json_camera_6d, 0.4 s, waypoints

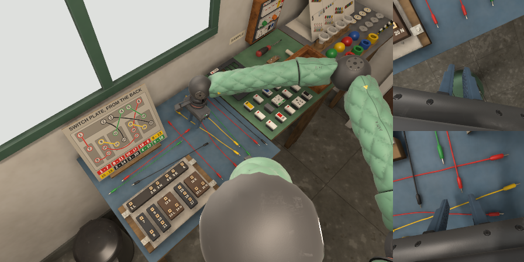R -12 -36 1162, -12 59 80, -66 -65 38, 37. L 183 207 949, -4 29 96, 100 -5 5, 17. Base. Camera 1028, 2 -52 -86
{"right": {"position": [-0.012, -0.036, 1.162], "rotation": [-0.742, 0.477, -0.470, -0.658, -0.649, 0.381], "gripper": 0.037}, "left": {"position": [0.183, 0.207, 0.949], "rotation": [-0.065, -0.955, 0.288, 0.997, -0.052, 0.053], "gripper": 0.017}, "base": [0.000, 0.000, 0.000]}

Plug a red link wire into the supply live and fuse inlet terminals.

{"right": {"position": [-0.040, 0.009, 1.184], "rotation": [-0.729, 0.491, -0.477, -0.674, -0.638, 0.372], "gripper": 0.037}, "left": {"position": [0.183, 0.207, 0.949], "rotation": [-0.064, -0.955, 0.289, 0.997, -0.051, 0.052], "gripper": 0.017}, "base": [0.000, 0.000, 0.000]}
